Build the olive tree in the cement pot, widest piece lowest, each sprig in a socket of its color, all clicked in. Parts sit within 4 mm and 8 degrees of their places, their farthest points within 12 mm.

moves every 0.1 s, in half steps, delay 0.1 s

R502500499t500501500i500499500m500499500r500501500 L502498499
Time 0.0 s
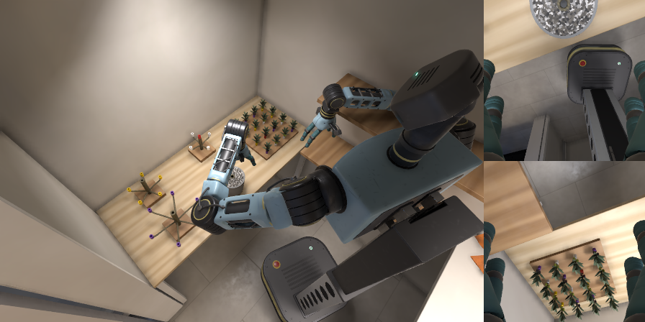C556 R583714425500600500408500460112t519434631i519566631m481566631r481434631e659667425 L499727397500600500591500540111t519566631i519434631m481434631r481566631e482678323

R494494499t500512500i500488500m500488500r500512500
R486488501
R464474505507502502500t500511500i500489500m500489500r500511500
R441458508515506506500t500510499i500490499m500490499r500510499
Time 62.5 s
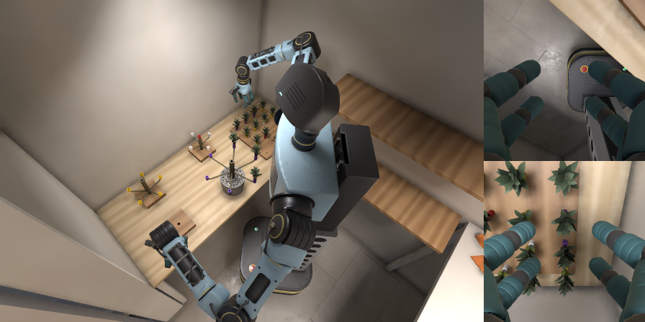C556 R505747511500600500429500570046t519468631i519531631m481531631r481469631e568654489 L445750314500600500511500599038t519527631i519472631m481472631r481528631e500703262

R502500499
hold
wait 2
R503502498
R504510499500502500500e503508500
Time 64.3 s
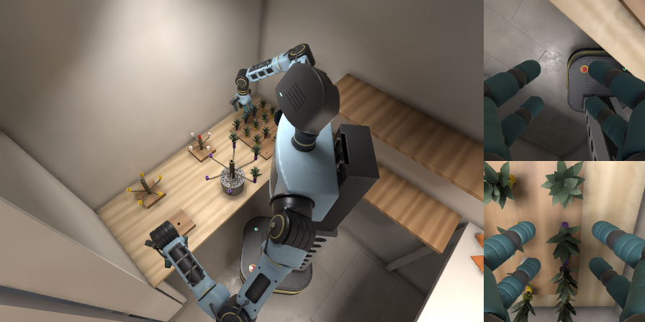C556 R505764512500600499429500571046t519468631i519531631m481531631r481469631e565667490 L445751314500600500511500599038t519527631i519472631m481472631r481528631e500703262

hold
R508506504
R513514510503500500500
R521528517
R523538520
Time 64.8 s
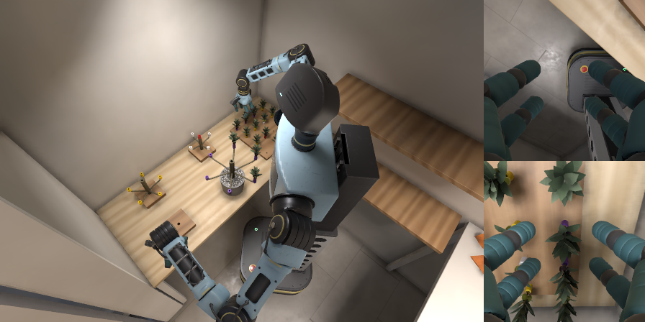C556 R506767513500600500429500571046t519468631i519531631m481531631r481469631e565667490 L445751314500600500511500599038t519527631i519472631m481472631r481528631e500703262

R523546520
R518552517
R514556512
R509558505
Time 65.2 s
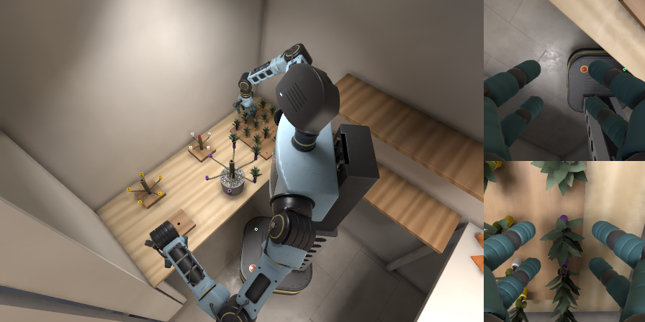C556 R509775516500600500429500571046t519468631i519531631m481531631r481469631e560668491 L445751315500600500511500599038t519527631i519472631m481472631r481528631e500703262

R505558504
R506558501
R511556507
R515552513
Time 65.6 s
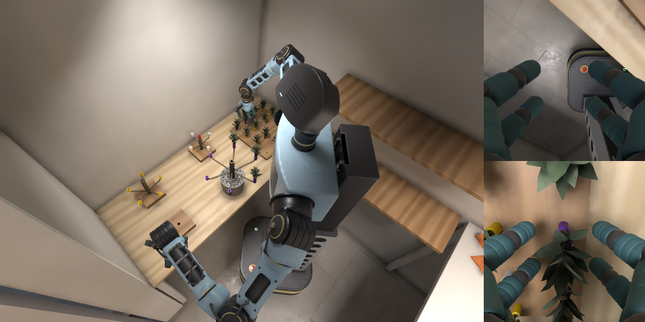C556 R510784517500600500429500571046t519468631i519531631m481531631r481469631e552670492 L445751315500600500511500599038t519527631i519472631m481472631r481528631e500703262

R518542517e466520498
R517530512t500505500i500495500m500495500r500505500e478518497
R512518509e490514497
R508510504t500505500i500495500
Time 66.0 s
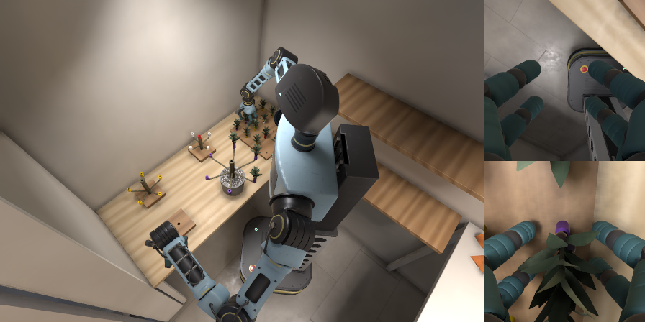C556 R512790519500600500429500571041t519472631i519528631m481529631r481472631e547673492 L445751315500600500511500599038t519527631i519472631m481472631r481528631e500703262

Rt500505500i500495500m500495500r500505500
Rt500505500i500495500m500495500r500504500
Rt500505500i500495500m500495500r500504500
Rt500505500i500495500m500495500r500504500
